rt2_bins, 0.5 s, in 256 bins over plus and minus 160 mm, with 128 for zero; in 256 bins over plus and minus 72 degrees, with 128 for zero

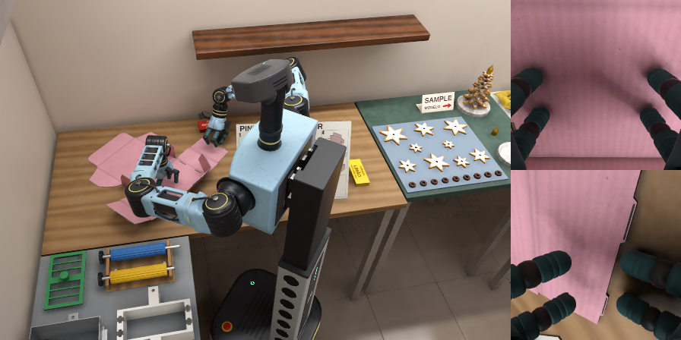R 434 -308 7, -4 44 -90, 5 -90 -44, 31, tips 19 -23 109, 19 23 109, -19 23 109, -19 -23 110. L 483 -20 16, 1 -1 -100, -13 -99 0, 80, tips 19 48 131, 19 -49 131, -19 -48 131, -19 47 131. Base. Camera -317 854 1351, 29 -61 -73, -89 -46 3

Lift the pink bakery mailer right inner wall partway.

0 128 133 131 136 127 129 186 128 128 128 128 128 128 128 128 128 128 128 128 128 128 128 128 128 128 76 128 128 128 128 128 128 128 128 128 128 128 128 128 128 128
